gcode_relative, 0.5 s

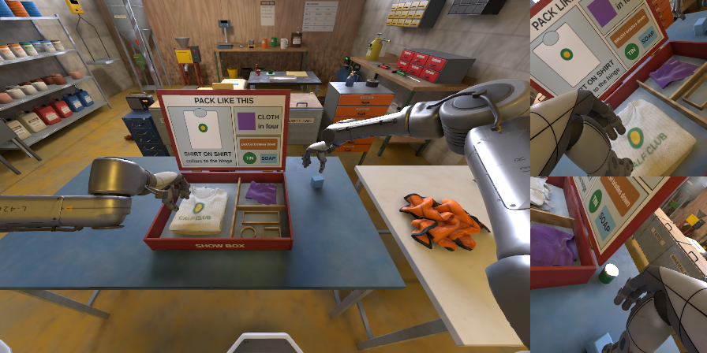R 777 -225 127, -8 -7 -99, 73 68 -10, 59, tips 12 13 134, 25 89 135, 7 89 135, -12 90 132. L 519 281 194, 0 1 -100, -98 18 0, 35, tips 14 -25 134, 24 -76 135, 6 -77 136, -12 -77 131. Base. Head 0 42. Camera 140 0 649, 74 0 -67, 0 -100 0

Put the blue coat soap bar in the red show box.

T1 G91 G1 X9.6 Y-16.5 Z-11.9 A-0.6 B0.6 C-11.1 S59.9
